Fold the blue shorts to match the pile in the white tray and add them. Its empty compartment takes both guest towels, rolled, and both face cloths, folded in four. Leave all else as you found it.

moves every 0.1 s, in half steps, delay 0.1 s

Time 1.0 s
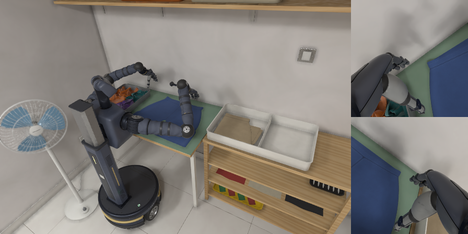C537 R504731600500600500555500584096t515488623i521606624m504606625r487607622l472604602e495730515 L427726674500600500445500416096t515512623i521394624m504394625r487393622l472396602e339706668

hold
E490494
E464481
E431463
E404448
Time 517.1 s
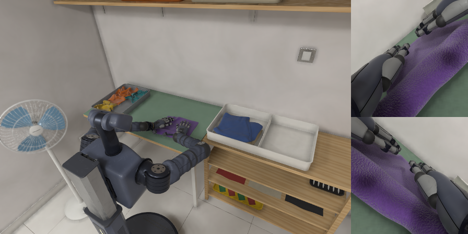C537 R484786571506590543524457587030t556604574i527643597m504653602r482645598l460622585e514724464 L453786587536590524432543440029t555396574i527357597m504347602r482355597l460377585e345733539

R488480475506500498500e515490490 L485482478506498498500
R479484465506500500500l500500501 L479486463503500497500
R473488459504500499500 L476488456502500495500
R471496456504500499500l500501500 L476494456
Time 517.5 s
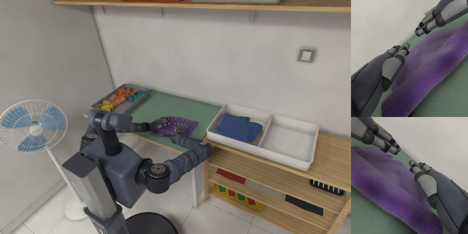C537 R480781564508588546523453585030t555604574i527643597m504653602r482645598l460623585e518723461 L449781580538588528434547442029t555396574i527357597m504347602r482355597l460377585e337733537

R473498459504500499500 L477498458503500497500
R478502461e507506491 L478502461
R477506464502500499500l500499500e505506491 L478506461501500497500
R478510466504500500500e503516490 L479510463501500497500
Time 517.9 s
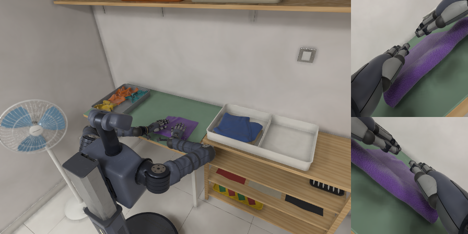C537 R475781556508587548523451584030t555604574i527643597m504653602r482645598l460623585e520724458 L445781572540587530435549443029t555396574i527357597m504347602r482355597l460377585e332734534

R479514465e503518490 L481514464503500497500
R484514472502500499500e501514493 L484514472
R488510481 L488510481
hold
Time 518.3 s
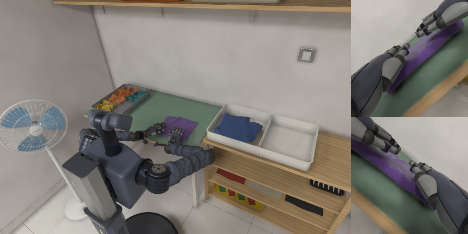C537 R471784550509586550523449583030t555604574i527643597m504653602r482645598l460623585e520727456 L441784566541586531436552443029t555396574i527357597m504347602r482355597l460377585e327737530

R499502496500500500500
hold
hold
R495502493 L496502491
R490504487 L491504482
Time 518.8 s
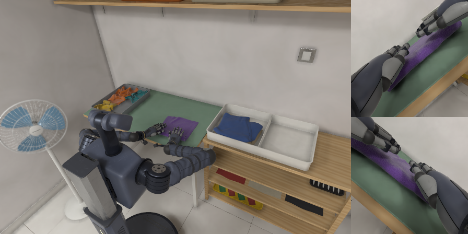C537 R471784549509586550523449583030t555604574i527643597m504653602r482645598l460623585e520728456 L440784565541586531436551443029t555396574i527357597m504347602r482355597l460377585e326737529

R487506479 L486508476
R487510479 L486510476
R491514484 L488514481
R494518491501500497500 L494518490
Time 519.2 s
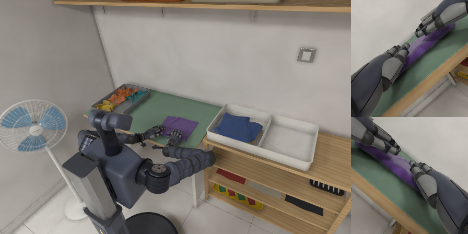C537 R468786545509586550523449583030t556604574i527643597m504653602r482645598l460623585e520730455 L438786560541586531436551443029t555396574i527357597m504347602r482355597l460377585e324738527

R499524496e494508502 L499522496
R499526498500500500500 L501526497
R500522500 L500524500e506506500
R500518500 L500518500
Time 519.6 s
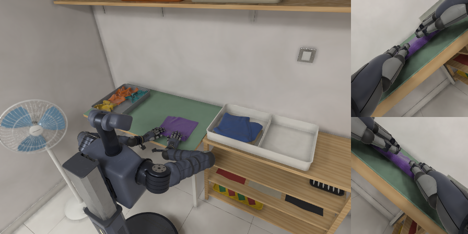C537 R468790544510586551522448583030t555604574i527643597m504653602r482645598l460623585e519733455 L437790559541586531436551443029t555396574i527357597m504347602r482355597l460377585e324740525

R501510502
L500504500
Rl500500501
hold
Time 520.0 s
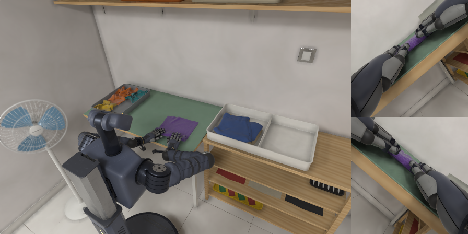C537 R468793545510586551522448583030t555604574i527643597m504653602r482645598l460623584e518734455 L437793559541586531436551443030t555396574i527357596m504347602r482355597l460377585e324741525

hold
R504500505 L504500505
R506500510 L506500510
R510500515 L511500517
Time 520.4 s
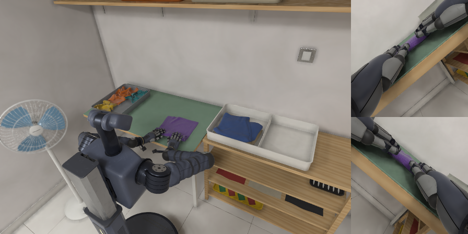C537 R468793545510586551522448583030t555604574i527643597m504653602r482645598l460623585e518734455 L438793560541586531436551443030t555396574i527357596m504347602r482355597l460377585e325741526

R512500519l500499501 L513498521l501500500
R513500521 L512498523
R513498521 L513500521
R512498519 L513500521
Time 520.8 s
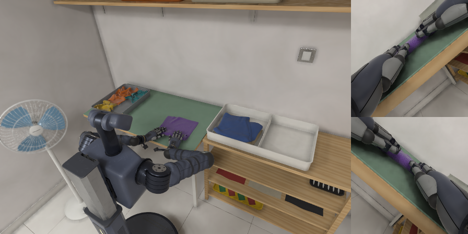C537 R471793549510586551522448583030t555604574i527643597m504653602r482645598l460623586e518734455 L440793564541586531436551443030t555396574i527357596m504347602r482355597l461377585e327741527

R512500519e497490510 L513498521501500502500l499500500
R512502519 L512498523
R513500521498500501500 L513498523
R513498521 L513500521
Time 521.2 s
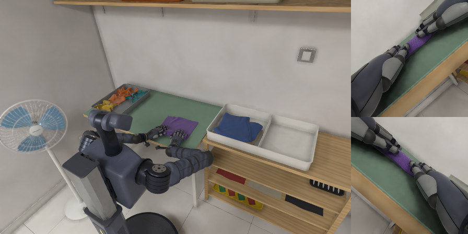C537 R473793553510586550522449583030t555604574i527643597m504653602r482645598l460623586e518732457 L443792569540586531435551443030t555396574i527357596m504347602r482355597l460377585e330741529

R513498521 L513498521
R513500521 L511498522
R513500521l500500499 L513500521t500500501
R511500522 L513500523
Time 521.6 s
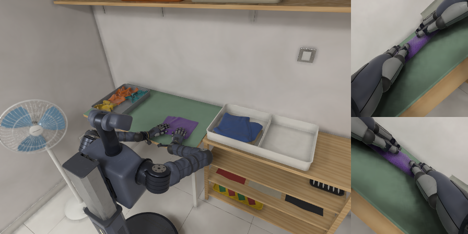C537 R476792558510586550522449583030t556604574i527643597m504653602r482645598l460622586e517731458 L445792574541586531435551443030t556396574i527357596m504347602r482355597l460377585e333741531

R513498521 L513500523
R513498521e495490509 L513498521
R513500521l500500501 L513498521
R513500521498500501500 L512498523
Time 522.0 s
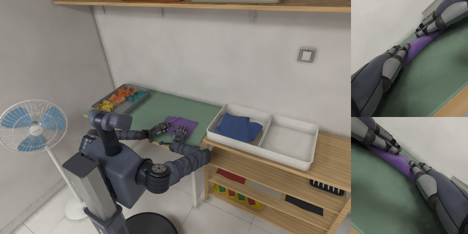C537 R479792563509586550522449583030t556604574i527643597m504653602r482645598l460623585e515731460 L448792578541586531435551443030t556396575i527357596m504347602r482355597l460377585e337741532

R513500521l500500501 L513500521498500501500
R513498521 L513500521
R513500521 L513500521
R513500523 L513498521
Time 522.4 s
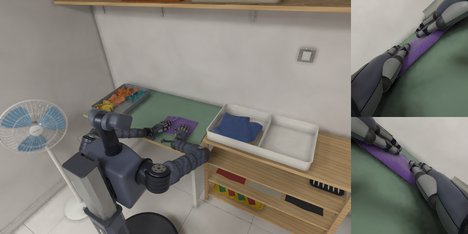C537 R481792567509586549522450584030t556604574i527643597m504653602r482645598l460623585e514730462 L451792583540586530435550443030t556396575i527357596m504347602r482355597l460377585e341741534

R513500523 L513498523t500500499e520490511
R513500521t499501500 L513500523
R513500521l500500499 L513500523
R515502522e490494513 L513500521
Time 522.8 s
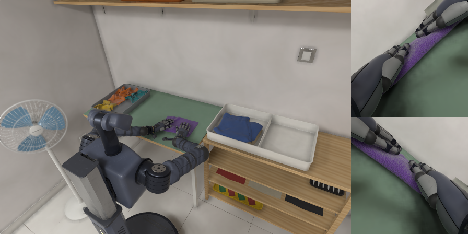C537 R484791572509586549522450584030t556604574i527643597m504653602r482645598l460623586e512730464 L454792588540586530435550443030t556396574i527357596m504347602r482355597l460377585e346739536

R515502522 L511498522t499500501
R513500523t500499501 L511500522
R513500521 L513500521
R511502517498500501500t499500501 L511502517
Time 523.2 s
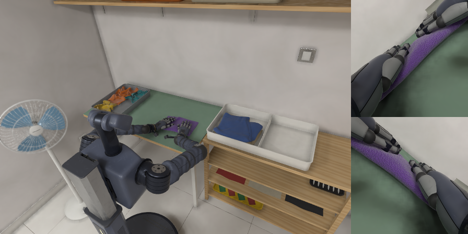C537 R487791577509586550522450584030t556604574i527643597m504653602r482645598l460623585e509729466 L457791593541586530435551443029t555396574i527357596m504347602r482355597l460377585e350739538

R507502512t498500501 L507502512
R503502507 L503502507
hold
Rt499500501
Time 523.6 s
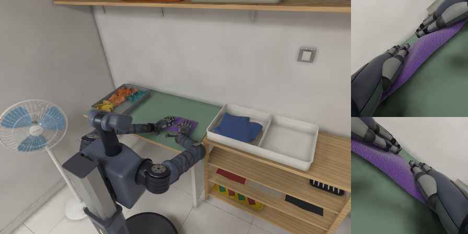C537 R488791578509587549522450584030t555604574i527643597m504653602r482645598l460623585e508729467 L458791594541586530435551443029t555396574i527357596m504347602r482355597l460377585e351738538

hold
R503500501 L503502501499500503500
R504492505 L503492503
R506482509 L501482504
R505472507 L501474504
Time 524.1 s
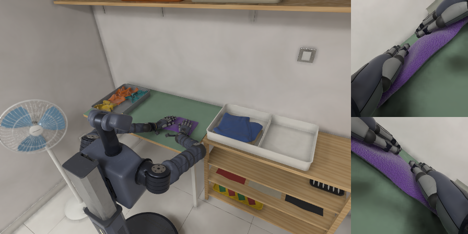C537 R489790579509587549522450584030t555604575i527643597m504653602r482645598l460623585e509728467 L458789595540587530435550443029t555396574i527357596m504347602r482355597l460377585e351736539

R501466504 L501468502
R496468495t500500499e511474500 L498468494
R490474487t501500499e514476497 L492474486499500503500
R486478476e520480490 L485480474
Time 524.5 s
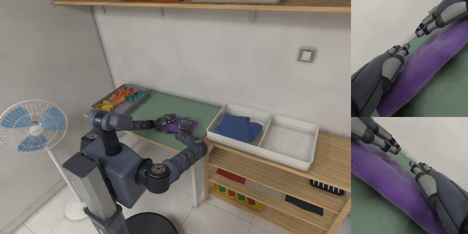C537 R489784579509587549522450584030t554604575i527643597m504653602r482645598l460623585e510724467 L458784594539587530435549443030t555396575i527357596m504347602r482355597l460377585e350733540

R481484464498500501500 L480482467498500501500
R478488461 L479486463498500501500
R478494461498500501500 L478492461
R478498466 L479498463
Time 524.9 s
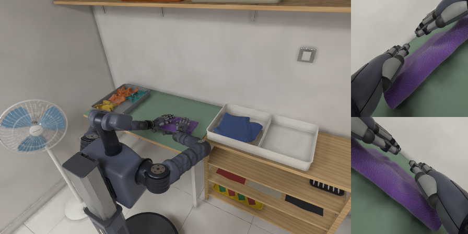C537 R484780570509587548523451584030t556604574i527643597m504653602r482645598l460623585e516721464 L453780586538588529434548442030t555396575i527357596m504347602r482355597l460377585e342730539

R480500467500500500500e511498489 L482500466e475500493
R480504467e511502489 L480504467501500497500e475502491
R480506467502500499500e509506490 L480506467e476506488
R485508474 L484506472
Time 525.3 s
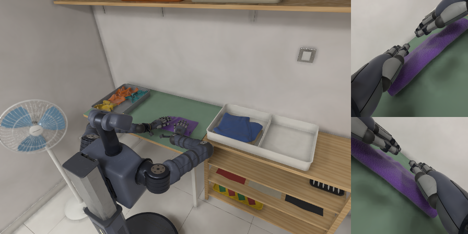C537 R480781564509587549523451584030t556604574i527643597m504653602r482645598l460623585e518721462 L449781580539587530435549442030t555396575i527357596m504347602r482355597l460377585e338730538

R489506483 L491504482
R494504491 L494504491
hold
hold
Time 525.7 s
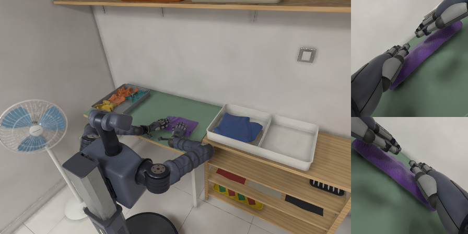C537 R478782561509587549523450584030t556604574i527643597m504653602r482645598l460623585e518722460 L447782576539587530435549442030t555396575i527357596m504347602r482355597l460377585e335731536

hold
R499500498 L499500498 B501500500
R498500494 L498502494 B502500500
R494500491 L496502491 B504500500
R494500490 L494500490 B506500500
R492500486 L490500487 B508500500
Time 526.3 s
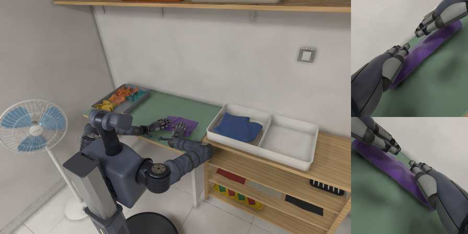C537 R478782561509587549523450584030t556604574i527643597m504653602r482645598l460623585e520723461 L447782576539587530435549442030t555396575i527357596m504347602r482355597l460377585e335732537

R491502482 L490500485 B510500500
R488500481 L488500481 B511500500
R485500480 L487500479 B512500500
R484500476e503498497 L487500477 B513500499
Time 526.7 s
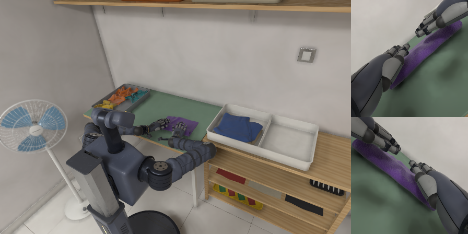C537 R478782561509587549522450584030t556604574i527643597m504653602r482645598l460623585e522723463 L447782576539587530435549442030t555396575i527357596m504347602r482355597l460377585e334732539

R484502476e503498497 L486500476 B514500499
R485500474e503502497 L483500474 B515500500
R482500473e504504494 L482502473 B516500500
R482500473e504504494 L482500473 B517500500
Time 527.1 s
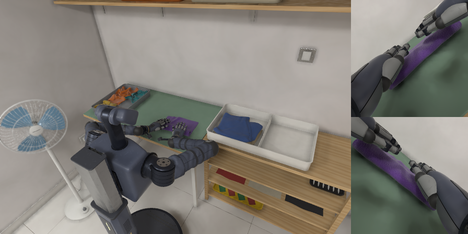C537 R478782560509587549523450584030t556604574i527643597m504653602r482645598l460623585e527724468 L447782576539587530435549442030t555396575i527357596m504347602r482355597l460377585e334732543

R482500473e504504494 L484500470 B517500500
R482500473e502506495 L484502470 B516500500
R482500473e502506495 L482500473 B516500500
R482500473e499506498 L482498473 B516500500
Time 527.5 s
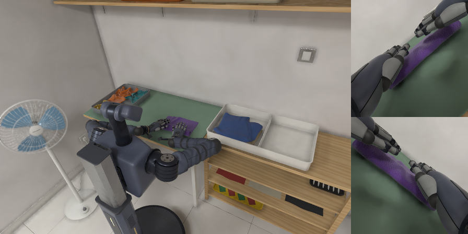C537 R478782560509587549523450584030t556604574i527643597m504653602r482645598l460623585e531725473 L447782576539587530435549442030t555396575i527357596m504347602r482355597l460377585e334731547

R483502474e501504497 L483500474 B515500500
R486500476 L484500476 B514500500
R486500476 L486500476 B513500500
R485500478 L487500479 B512500500
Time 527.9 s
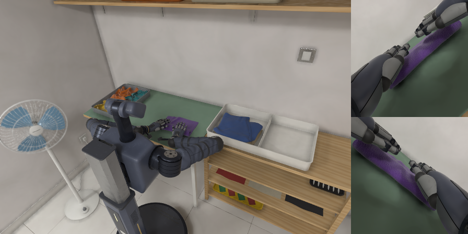C537 R478782560509587549523450584030t556604574i527643597m504653602r482645598l460623585e534726477 L447782576539587530435549442030t555396575i527357596m504347602r482355597l460377585e334730549

R488500481 L488500481 B511500500
R489500483 L491498482 B510500500
R492500486 L492500486 B508500500
R494500490 L494500490 B506500500
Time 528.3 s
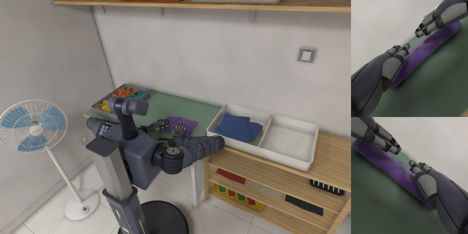C537 R478782560509587549523450584030t556604574i527643597m504653602r482645598l460623585e537728480 L447782575539587530435549442030t555396575i527357596m504347602r482355597l460377585e334730552

R494500491 L494500491 B505500500
hold
R499500498 L499500498
Re500492504
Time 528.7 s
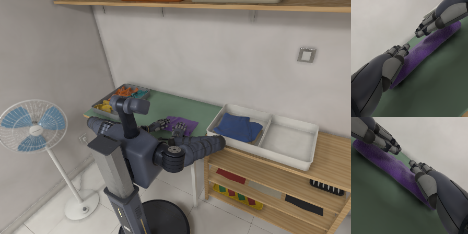C537 R478782560509587549523450584030t556604574i527643597m504653602r482645598l460623585e538729482 L447782576539587529435549442030t555396575i527357596m504347602r482355597l460377585e334730553

hold
hold
hold
R500504500 L500504500
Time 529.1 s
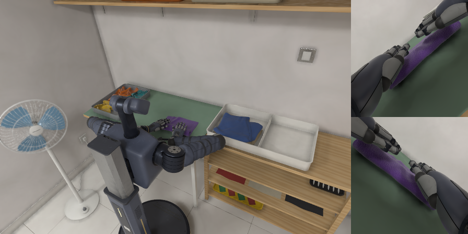C537 R478782560509587549523450584030t556604574i527643597m504653602r482645598l460623585e538728482 L447782575539587529435549442030t555396575i527357596m504347602r482355597l460377585e334730553

R499510498502500499500 L500510500502500499500
R499516498 L502518499503500497500
R500520500502500499500 L502522499
R500522500502500499500 L500522500501500497500
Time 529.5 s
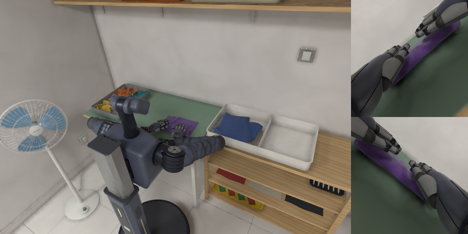C537 R477784560509586550522449583030t556604574i527643597m504653602r482645598l460623585e537730482 L447785575540586531435551443030t555396575i527357596m504347602r482355597l460377585e334732552

R499524498 L500522500
R502522499 L502522499
R502520499e494506502 L500522500
R500518500 L500518500
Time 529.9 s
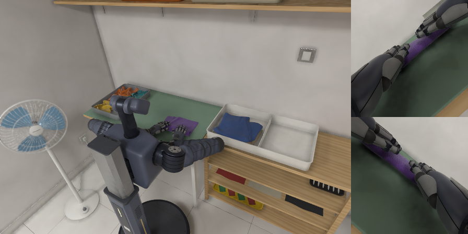C537 R478789560510586550522449583030t556604574i527643597m504653602r482645598l460623585e536733481 L447789575541586531436551443030t555396575i527357596m504347602r482355597l460377585e335734551

R500512500 L499512498
L499506498
R500502500l500500501 L500502500
hold
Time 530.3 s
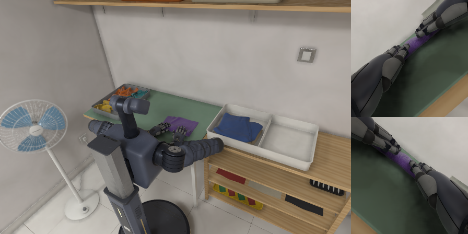C537 R478791560510586550522449583030t556604574i527644597m504653602r482645598l460623584e535733482 L447791575541586531436551443030t555396575i527357596m504347602r482355597l460377585e335736551

hold
hold
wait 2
R504500505l500499500 L504500505
R506500510 L506500510l501500500
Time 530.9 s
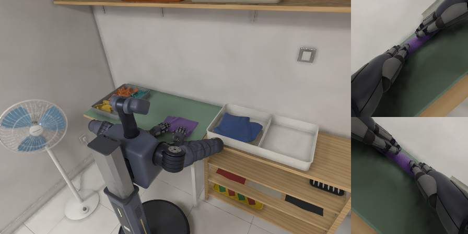C537 R477791560510586551522449583030t556604574i527644596m504653602r482645598l460623585e535733482 L447792575541586531436551443030t555396575i527357596m504347602r482355597l460377585e335736551

R510500515i500500501 L510500515
R512500519 L512498519
R513500521 L511498522
R513498521i500501499 L512498523l499500500
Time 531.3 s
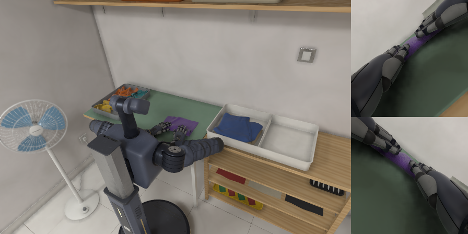C537 R479791563510586550522449583030t556604574i527644597m504653602r482645598l460622585e535733482 L449791578541586531436551443030t555396575i527356596m504347602r482355597l461377585e337736552

R513498521e500488506 L513498523
R513498521i500501498 L515498520
R513498521l499500500 L513498521
R512500519498500501500 L513500521499500503500
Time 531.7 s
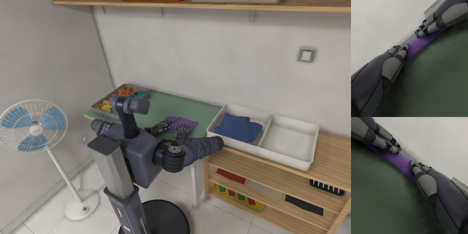C537 R482791568510586550522449583031t556604574i527645596m504653602r482645598l460622585e535731483 L452791583541586531436551443030t555396575i527356596m504347602r482355597l460377585e339737553

R512500519l500501500 L513500521
R513500521i500501498 L513498521
R513498521 L510498520e513494512
R513498521i500502497 L513498521
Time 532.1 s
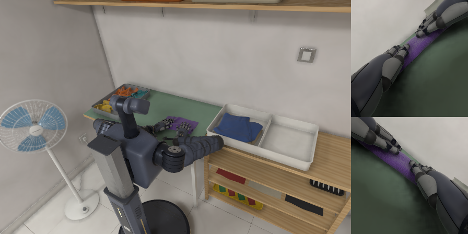C537 R485791572509586550522450583029t556604574i526642599m504653602r482645598l460624585e535730483 L454791588540586530435550443030t555396575i527356596m504347602r482355597l460377585e342737555

R513500521 L513500521500502500500
R513500521i500502497e497490508 L513500521
R513498521 L513498521
R513498521 L513498521
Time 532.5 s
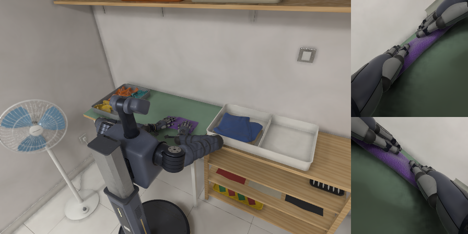C537 R488791576509586550522450583029t556604574i526641600m504653602r482645598l460623585e535729485 L457791592540586530435550443030t555396575i527356596m504347602r482355597l460377585e345736557

R513500521498500501500l500500499 L513500521
R513500521 L513500521
R513500521l500499500 L513500521
R513500521 L513498521
